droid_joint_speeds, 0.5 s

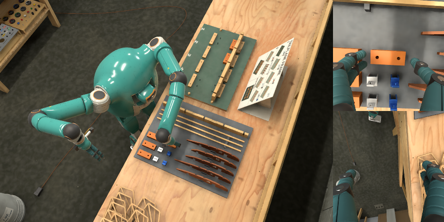R joints 101 131 -57 118 125 -111 10, 225 -455 236, 4 3 -100, 98 18 5, 126, tips 0 -75 146, 12 74 147, -12 74 147. L joints 128 8 -101 57 -55 91 86, 438 -105 51, -9 24 -97, 95 32 -1, 87, tips 0 53 146, 12 -51 147, -12 -51 147. Torso joints 465. Base. Camera 930 -514 1681, -35 29 -89, 72 69 -6

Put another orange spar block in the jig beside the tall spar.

[0.00, 0.00, 0.00, 0.00, 0.00, 0.00, 0.00, 0.00, 0.000, 0.000, 0.000, 0.000, 0.000, 0.000, 0.000, 0.000, 0.000, -0.06, -0.04, -0.03, 0.00, -0.03, -0.06, 0.02, 0.30, 0.000, 0.000, 0.000, 0.000, 0.000, 0.000, 0.000, 0.000, 0.000, 0.000, 0.000, 0.000, 0.000]
